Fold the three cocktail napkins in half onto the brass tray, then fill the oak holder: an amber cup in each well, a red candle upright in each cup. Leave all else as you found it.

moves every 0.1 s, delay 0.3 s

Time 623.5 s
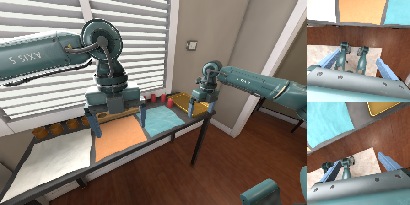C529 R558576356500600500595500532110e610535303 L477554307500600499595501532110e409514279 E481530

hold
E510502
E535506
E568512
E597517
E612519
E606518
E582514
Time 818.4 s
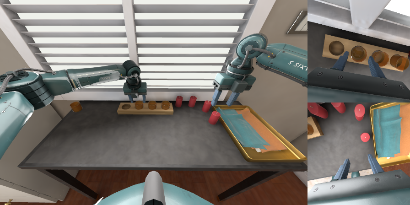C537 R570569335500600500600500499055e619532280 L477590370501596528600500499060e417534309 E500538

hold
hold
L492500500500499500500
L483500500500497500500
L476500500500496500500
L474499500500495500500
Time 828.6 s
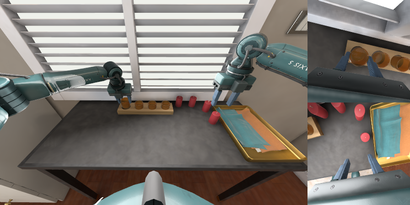C537 R570569335500600500600500499055e619532280 L457593371500596527600500499052e404536303 E500538

L499499500
hold
L500499500
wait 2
L500502500
L500503500
L500505500
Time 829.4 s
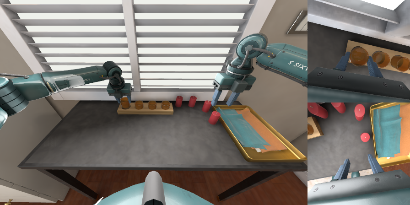C537 R570569335500600500600500499055e619532280 L457593371500596527600500499052e404536303 E500538

L500506500
L500506500
L500506500
L500505500
L500503500
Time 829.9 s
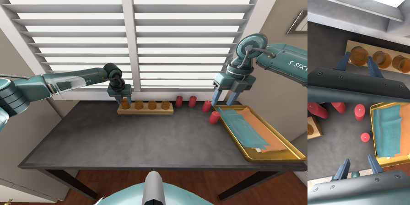C537 R570569335500600500600500499055e619532280 L457596371500596527600500499052e404537303 E500538

L500501500
hold
hold
L500502500
L500504500
L500504500
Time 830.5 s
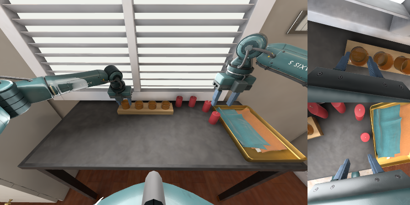C537 R570569335500600500600500499055e619532280 L457597371500596527600500499052e404538303 E500538

L500503500
L500502500
hold
hold
L500500500500500500511
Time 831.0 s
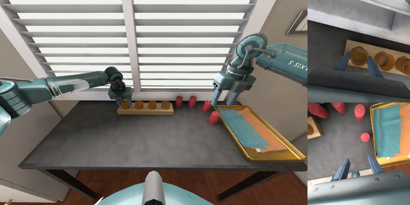C537 R570569335500600500600500499055e619532280 L457599371500596527600500499052e404538303 E500538

hold
hold
hold
hold
L500495499
L500489499
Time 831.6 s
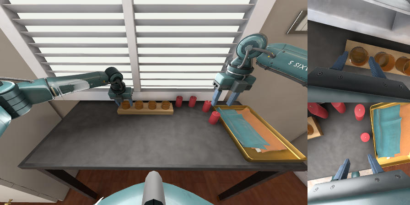C537 R570569335500600500600500499055e619532280 L457599371500596527600500499063e404539303 E500538

L499482499
L500479498
L500481498
L500485499
L500492499
hold
